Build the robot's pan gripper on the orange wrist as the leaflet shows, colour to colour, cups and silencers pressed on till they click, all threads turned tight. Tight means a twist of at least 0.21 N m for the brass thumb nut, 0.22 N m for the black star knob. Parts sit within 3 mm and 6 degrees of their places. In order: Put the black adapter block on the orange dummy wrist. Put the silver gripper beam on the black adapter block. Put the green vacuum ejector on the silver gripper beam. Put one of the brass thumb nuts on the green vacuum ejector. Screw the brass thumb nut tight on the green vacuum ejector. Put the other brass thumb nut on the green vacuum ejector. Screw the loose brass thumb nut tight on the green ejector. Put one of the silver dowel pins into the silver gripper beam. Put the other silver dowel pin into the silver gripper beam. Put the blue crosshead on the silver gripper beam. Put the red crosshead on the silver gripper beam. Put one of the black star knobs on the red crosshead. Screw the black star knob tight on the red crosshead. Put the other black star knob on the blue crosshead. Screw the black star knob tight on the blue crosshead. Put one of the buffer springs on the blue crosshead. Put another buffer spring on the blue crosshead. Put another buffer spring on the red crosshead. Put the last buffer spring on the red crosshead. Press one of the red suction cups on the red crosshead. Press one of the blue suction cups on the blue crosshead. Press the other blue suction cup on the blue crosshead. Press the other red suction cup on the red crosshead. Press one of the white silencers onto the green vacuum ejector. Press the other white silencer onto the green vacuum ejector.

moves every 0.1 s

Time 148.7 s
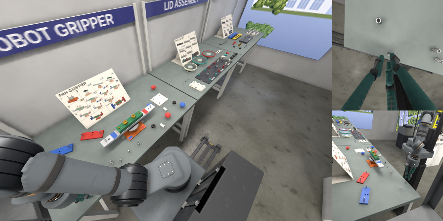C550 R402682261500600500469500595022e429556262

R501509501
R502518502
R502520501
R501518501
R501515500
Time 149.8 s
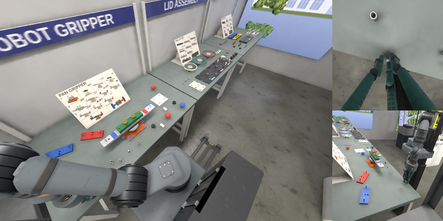C550 R402694261500600500469500595022e420564262

hold
hold
hold
hold
hold
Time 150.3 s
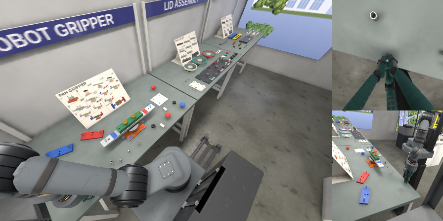C550 R402694261500600500469500595009e421564262

hold
hold
hold
R503488507
R508477515
R516477530
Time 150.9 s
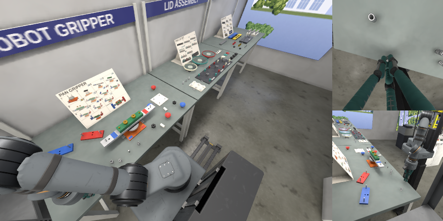C550 R404690264500600500469500595008e425559265

R522484543
R524488549e521488531
R525488549e525490527
R527488547e525492525
R526488548e525493522
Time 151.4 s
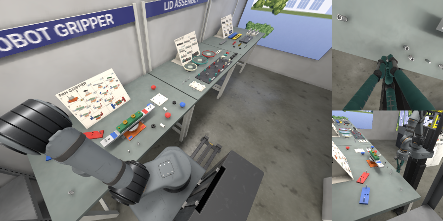C550 R416681289499600499469500595009e437552281

R526488550e525494521
R525488549e523496519
R526488549e521497519
R526488548e519497519
R525488549
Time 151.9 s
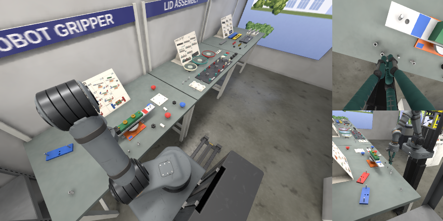C550 R430674315499600499469500595008e450550293

R525488549
R526488549
R526488549
R525488548
R525488548
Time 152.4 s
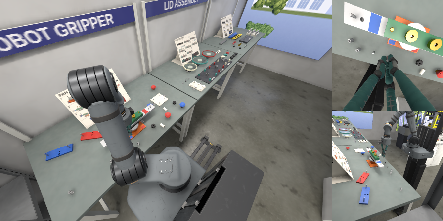C550 R444667342499600500469500595008e458548307

R525488547
R525488548
R525488548
R525489548
R525491548
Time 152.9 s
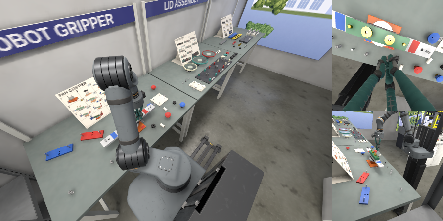C550 R457661368500600499469500595008e465550323

R525493548
R524498546
R522504543
R518510535
R512515524
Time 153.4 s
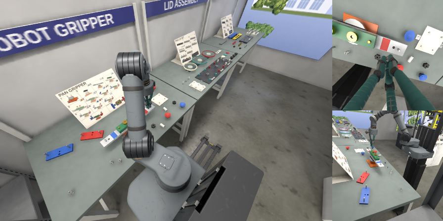C550 R469661391500600499469501595008e472557342

R506515512
R501512503
R500507500
hold
hold
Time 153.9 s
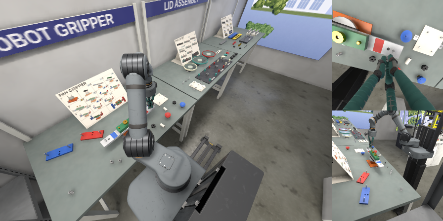C550 R471666395500600500469500595008e473559347

hold
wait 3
R491503504
R484506508
R486508507
R493509504
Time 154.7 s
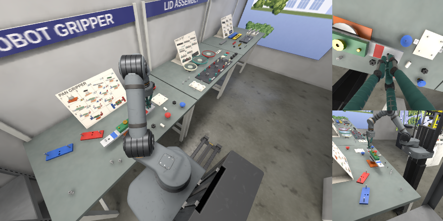C550 R467669397500600499469501595008e471562349

R499507501
R501505500
R500505500
R499505500
R499504500
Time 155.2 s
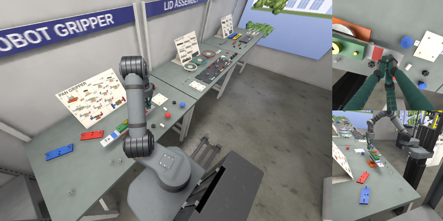C550 R466672398500600500469500595008e470563350

hold
hold
hold
R500504499
R500507499
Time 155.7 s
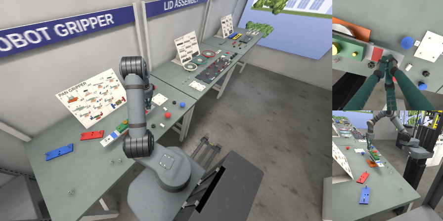C550 R466674397500600500469500595008e470564351

hold
hold
R499502500499500500511
hold
hold
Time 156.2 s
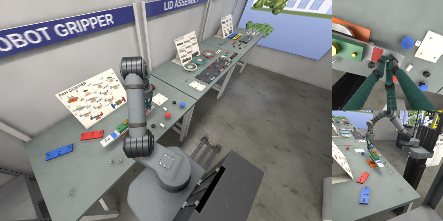C550 R466674398500600500469500595016e470565352

hold
R500502500500500500500
hold
hold
R500488500
R502475498500500500503
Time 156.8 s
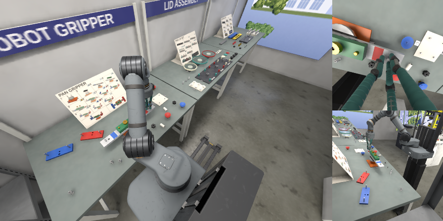C550 R466672397500600500469500595019e470563350

R515476492
R530488483
R537506481
R536523480
R535533480
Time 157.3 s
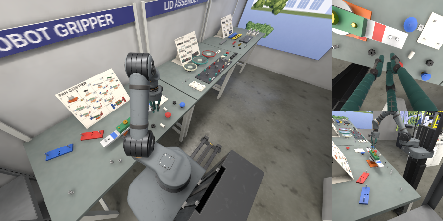C550 R480670389499600500469499595022e478558345

R533533481e517510503
R526525485
R518517489
R509508496
hold
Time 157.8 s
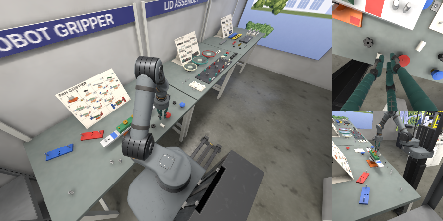C550 R492682382499600500469500595022e485562347

R500500500
hold
B500501500
B500506500
B500515500
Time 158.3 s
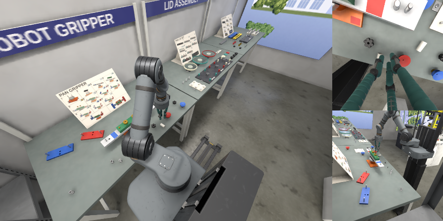C550 R492683382499600500469500595022e485563347

B499526500
B498537501
B499546501
B499554501
B498559500
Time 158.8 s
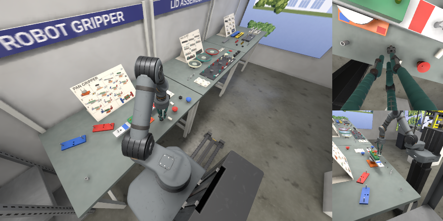C550 R492682382500600500469500595022e485563347

B498563501
B498566501
B498566501
B498564501
B498560501
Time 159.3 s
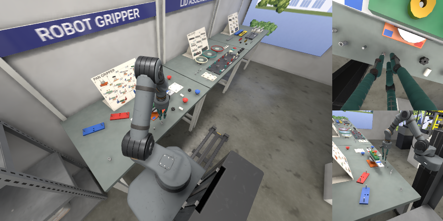C550 R493682383500600500469500595022e485562347

B498555500
B499549500
B499540501
B499531501
B500521500
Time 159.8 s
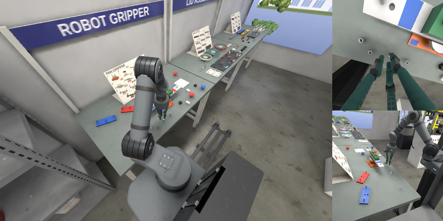C550 R493682383500600500469500595022e486562348

B499510500
hold
hold
hold
hold
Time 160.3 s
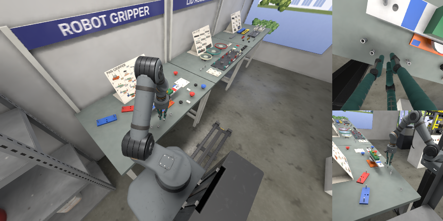C550 R492682382500600500469500595022e485562347

hold
hold
hold
hold
R504500504
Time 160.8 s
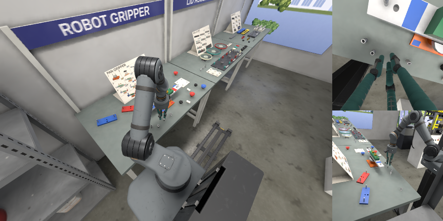C550 R493682383500600500469500595022e485562347

R509500508500501500500
R509500508
R506500506
hold
R501500500
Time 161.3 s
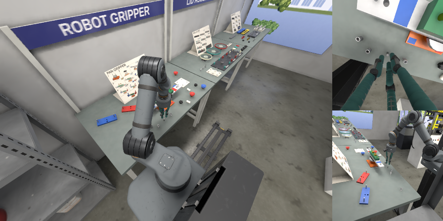C550 R496682386500600500470500595022e487563349

hold
hold
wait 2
R500509500
R501518500500500499500
R501520500
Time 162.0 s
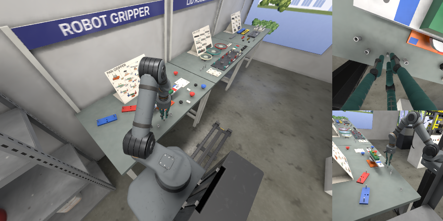C550 R496686386500600500470500595022e487566351

R501518500
R501515500
R500512500
R500507500
R500502500
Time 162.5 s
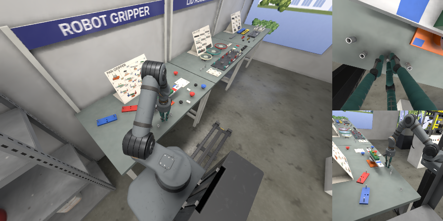C550 R496694385501600500470500595022e488571354

hold
R500500499500500500478
R500500500
hold
hold
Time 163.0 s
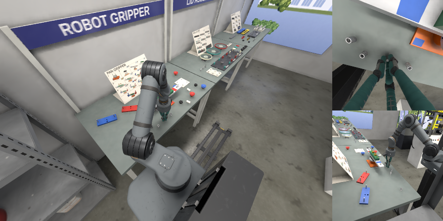C550 R496694385501600500470500595010e488570354

hold
hold
hold
hold
hold
hold
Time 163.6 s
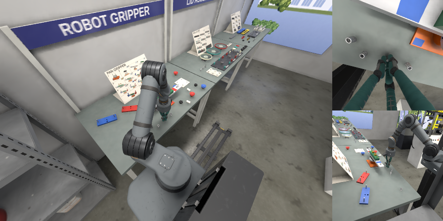C550 R496694386501600500470500595009e488571355

R496487501500502500500
R491473503500506500500
R481465507500517500500
R472463511500527500500
R466463513500531500500
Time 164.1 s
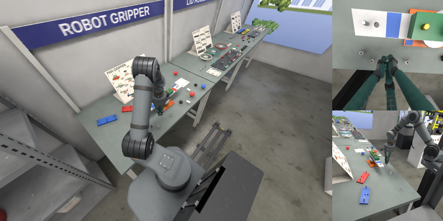C550 R487678389501600500500500600009e482563348

R465465513500532500500
R467470512500530501500
R471476512500527501500
R477486510500523501500
R482495507500518500500
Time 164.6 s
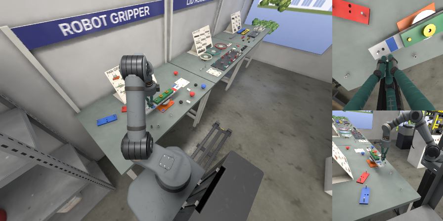C550 R472665395500600500548500588009e473560345

R488502504500511500500
R493506502
hold
R500501501
hold
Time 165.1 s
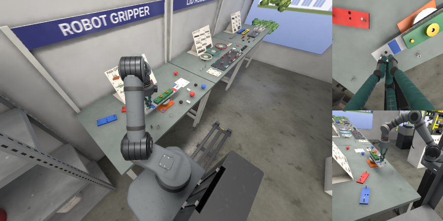C550 R469667396500600500553500585009e471562346

hold
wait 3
R496504504
R492508507500499500500
R493509505
R497508502
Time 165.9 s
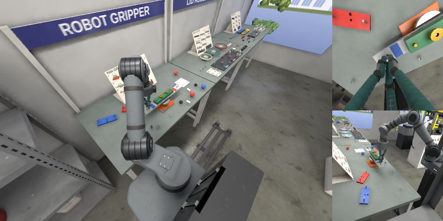C550 R467669398501600499553500585009e470564348

R500506500
R501505500
R500505500
R499505500
R500503500
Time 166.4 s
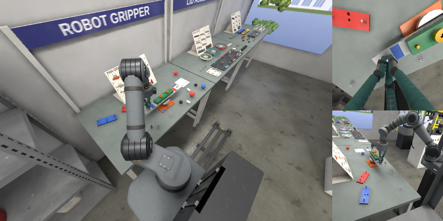C550 R467672398500600500553500585008e470566350

hold
hold
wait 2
R500503500
R500506500
R500505500
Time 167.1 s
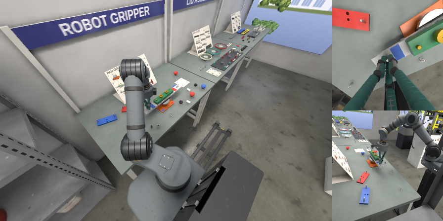C550 R467674398500600500553500585008e470566350

R500502500
hold
hold
R500502500500500500511
hold
hold
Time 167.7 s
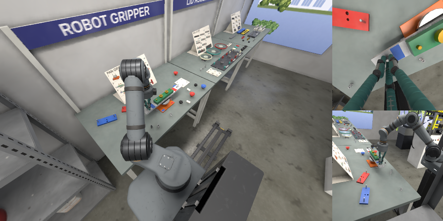C550 R467674398500600500553500585014e470566350

hold
hold
hold
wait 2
R499487500
R496474500500499500540
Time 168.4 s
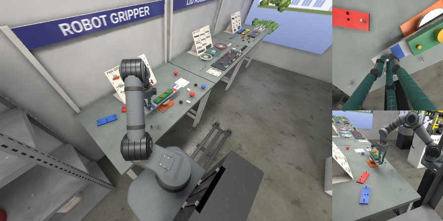C550 R467672398500600500553500585019e470565349

R484474497500495500540
R470482494500490500540
R459494494500486500540
R454505493499485500540
R451511492499483500540
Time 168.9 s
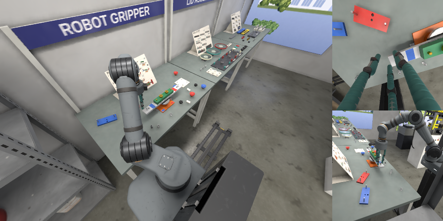C550 R450665395500600500535500594050e461563345

R450513492500483500540
R448514491501483500536
R448514491501482501500
R448513491500482501500
R448513492500483501500
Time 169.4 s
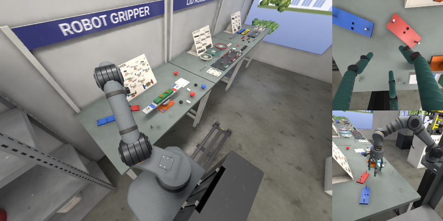C550 R425672391501600500505500600091e445570345

R448514492500483501500
R448514492500482501500
R450513492501483501500
R454512492501484501500
R460510493500487501500
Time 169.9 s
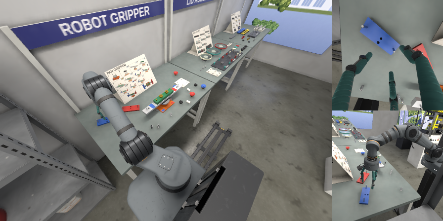C550 R394680385501600500470500595095e429583345

R469508496500490501500
R479506498500493502500
R487504499500495502500
R493501500
hold
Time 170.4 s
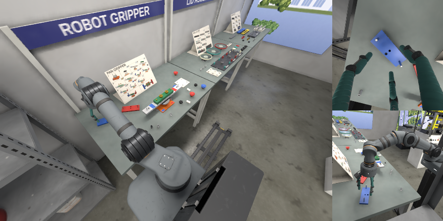C550 R384683383500600500458500591095e424591345

R500500501
hold
hold
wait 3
R500500501
hold
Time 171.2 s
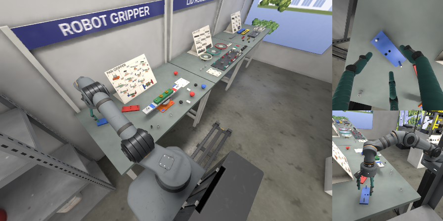C550 R384682384500600500458500591095e424591345

hold
R500500500
hold
R500506499
R500517499
R500524498500501500500
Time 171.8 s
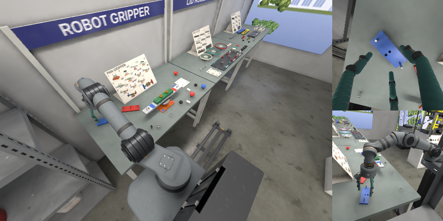C550 R384686384500600500458500591095e424593346

R500525498
R499522499
R499518500
R500512500
R500505500
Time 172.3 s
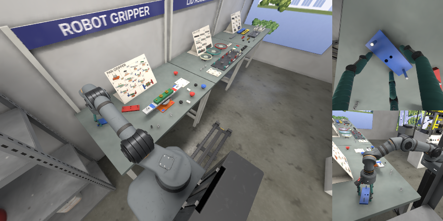C550 R384697383500600500459500591095e422599346

hold
hold
R500500500500500500476
hold
hold
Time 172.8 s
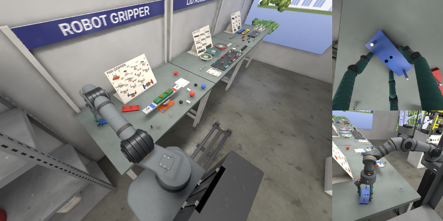C550 R384697383500600500459500591087e422599346

hold
hold
hold
hold
hold
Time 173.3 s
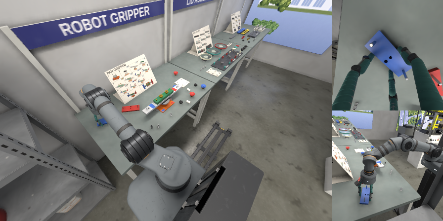C550 R384697383500600500459500591082e422599346

hold
hold
R505489500500497500500
R512478501500491500500
R527473503500479500500
R542475503500468499500
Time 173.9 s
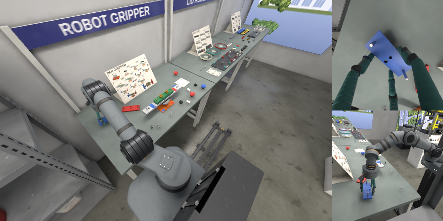C550 R390690383500600500444500583081e426589346

R550478503500463499500
R551480503499461499500
R552480503499460499500
R553480503499460499500
R553479503499460499500
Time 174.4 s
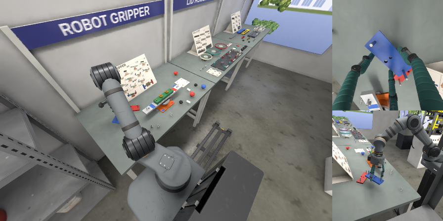C550 R417679385499600501403499523081e444569346

R553479504500461499500
R552480504500461499500e532479498
R550481503499462498500
R545483502499465498500
R540485502499470499500
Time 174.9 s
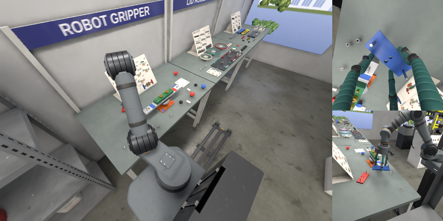C550 R446668387500600501415500448081e461557345

R533487503499475500500
R525490502499481500500
R517493501500487499500
R511495501500492499500
R505498500500496499500
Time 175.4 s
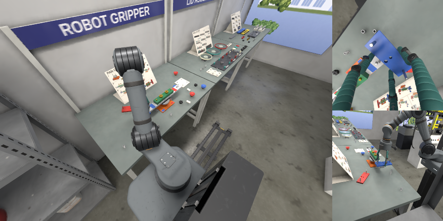C550 R457664387500600500433500426081e470553344

R501499501500499500500
hold
hold
hold
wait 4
R509500508
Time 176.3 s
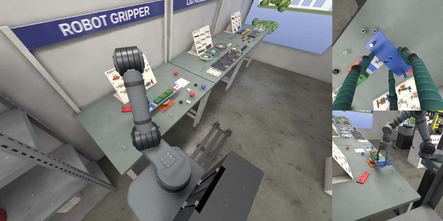C550 R457664388500600500433500426081e470553344

R517501517
R520502520499501501500
R519503519
R512505512
R504507504
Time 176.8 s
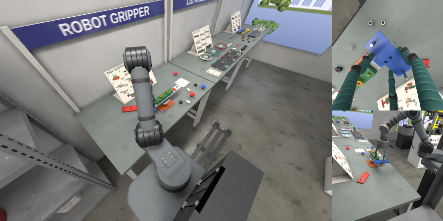C550 R466667396499600499432499426081e475556352

R500506501
R500505500
R500504500
R500504500
hold
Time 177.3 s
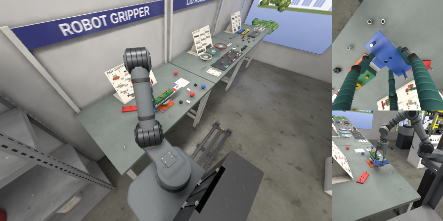C550 R466670397499600499432499427081e475557353

hold
hold
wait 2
R500505500
R500510500
R500510500
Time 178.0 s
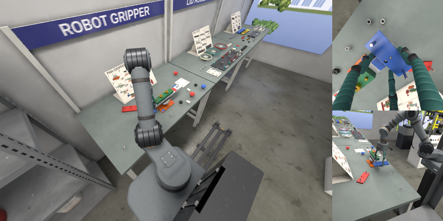C550 R466672397499600499432499427081e475559355

R500507500
hold
R500501499
hold
hold
R500502500500500500511
